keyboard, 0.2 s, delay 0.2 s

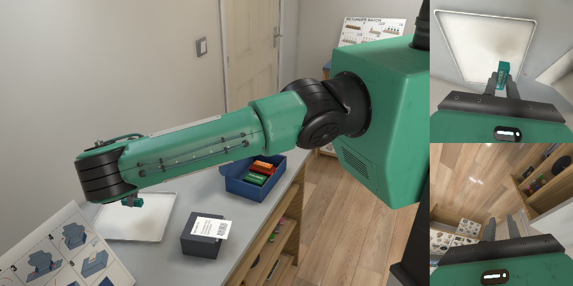R 577 711 1106, -12 92 36, -95 0 -31, 26. L -326 707 843, -28 96 7, -22 0 -98, 21. Base. Camera 1649, -4 52 86, 100 7 0

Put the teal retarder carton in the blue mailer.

L> d56 r1 w4 e4 x6
